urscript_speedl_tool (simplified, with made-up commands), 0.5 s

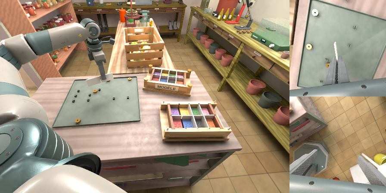R 526 395 17, 0 100 0, 83 0 -56, 128. L -239 442 604, 0 100 0, 47 0 -88, 3. Base. Head 34 45. Camera 1426, 0 71 71, 100 0 0

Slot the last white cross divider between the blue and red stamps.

right: speedl(in_tool([0.000, 0.001, 0.000, 0.00, 0.00, 0.00]), a=5)
right: rq_move(0)
left: speedl(in_tool([0.129, 0.197, 0.001, 0.01, -0.01, -0.54]), a=5)
left: rq_move(255)
set_base([0.000, 0.000, 0.000])
set_head([0.00, 0.00])
